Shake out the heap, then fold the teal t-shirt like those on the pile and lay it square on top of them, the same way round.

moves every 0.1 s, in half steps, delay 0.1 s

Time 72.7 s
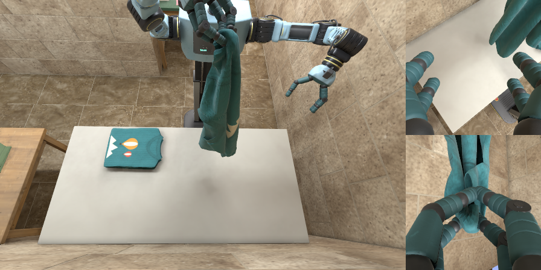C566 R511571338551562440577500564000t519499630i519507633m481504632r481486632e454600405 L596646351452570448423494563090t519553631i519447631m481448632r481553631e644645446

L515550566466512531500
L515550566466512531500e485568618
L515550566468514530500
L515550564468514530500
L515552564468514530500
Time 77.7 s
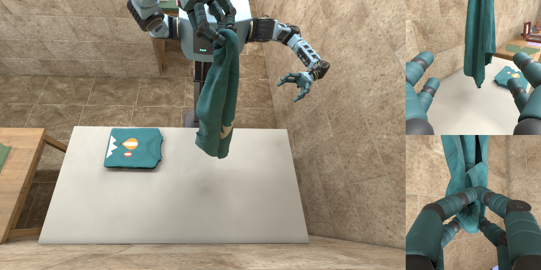C566 R511571338550562440577500564000t519499630i519507633m481504632r481486632e455600405 L604671382418497442442500582090t519553631i519447631m481448632r481553631e626681487

hold
hold
hold
hold
hold
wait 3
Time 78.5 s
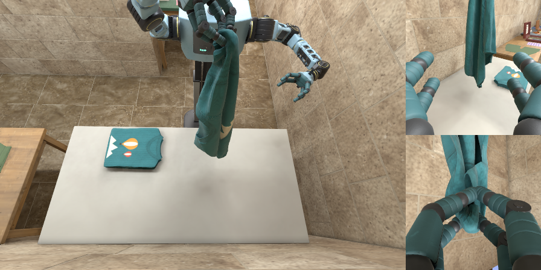C566 R511571338550562440577500564000t519499630i519507633m481504632r481486632e455600405 L604671382418497442442500582090t519553631i519447631m481448632r481553631e626681487

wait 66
Le498508494
Le491522492
L497500503t500497500i500503500m500501499r500497500e484534487
R497506497 L482508494503498497500t500487500i500513500m500511499r500488500e491522492
R499516490 L462520483508496493500t500487500m500511500r500488500e500502497
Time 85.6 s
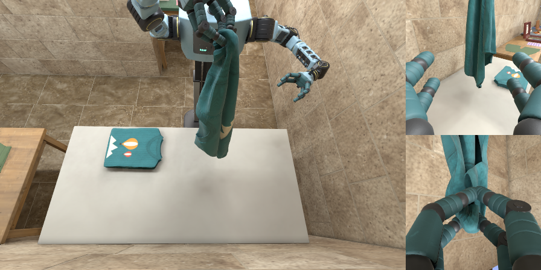C566 R511571338550562440577500564000t519499630i519507633m481504632r481486632e454600404 L603671382418497442442500582082t519548631i519451631m481450631r481549631e624684486

R500526482 L442530473511492488500t500488500i500513500m500512500r500488500e508488501
R500530479 L434534469512490487500t500495500i500511500m500512500r500489500
R500532479 L430536468514490485500t500495500i500505500m500505500r500495500
R500530479 L430536468514490485500t500495500i500505500m500505500r500495500
R502532480 L430538468514490485500t500493500i500510499m500510499r500490499
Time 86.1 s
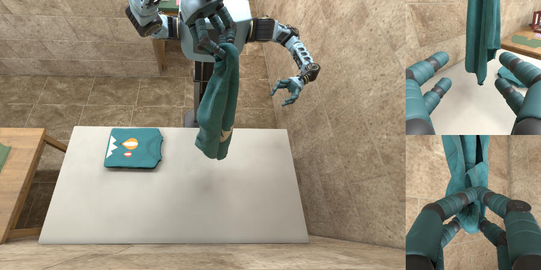C566 R512577333550562439577500564000t519499630i519507633m481504632r481486632e452604401 L591678375422509438437498578055t519535631i519464631m481464631r481536631e627681486

R502530480 L430538468512490487500t500499500i500501500m500501500r500499500
R503532479 L430538468512490487500t500500501i500500501m500501500r500499500
R500530479 L430538468512490487500t500501500i500498500m500498500r500502500
R502532477 L430538468514490485500i500499500
R500530479 L430538468514490485500e552432426
